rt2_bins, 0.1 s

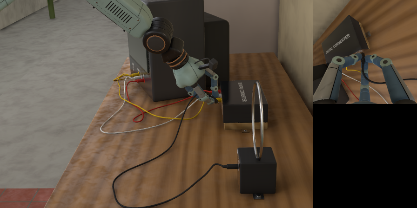R 655 -288 108, 57 -17 -81, -80 14 -59, 5, tips 0 -16 146, 6 4 145, -8 4 145. Base. Camera -199 -1199 569, 55 76 -35, 79 -60 -6

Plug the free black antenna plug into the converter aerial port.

0 128 129 124 123 119 117 255 128 128 128 128 128 128 128 128 128 128 128 128
